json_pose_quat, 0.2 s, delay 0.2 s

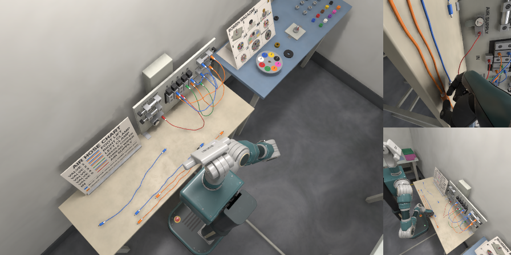R 225 -247 10, 0 -64 -77, 100 -1 1, 1, tips 18 37 106, 18 62 108, 6 43 74, -10 40 66, -21 39 59. Base. Camera -30 269 1702, 23 -31 -92, -73 -68 4
{"arm": {"position": [0.225, -0.247, 0.010], "rotation": [0.242, 0.670, 0.660, -0.239], "gripper": 0.001, "thumb": [0.018, 0.037, 0.106], "index": [0.018, 0.062, 0.108], "middle": [0.006, 0.043, 0.074], "ring": [-0.010, 0.040, 0.066], "little": [-0.021, 0.039, 0.059]}, "base": [0.000, 0.000, 0.000]}

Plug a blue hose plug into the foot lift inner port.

{"arm": {"position": [0.224, -0.230, 0.008], "gripper": 0.000, "thumb": [0.018, 0.040, 0.105], "index": [0.019, 0.055, 0.107], "middle": [0.006, 0.043, 0.073], "little": [-0.022, 0.040, 0.059]}}
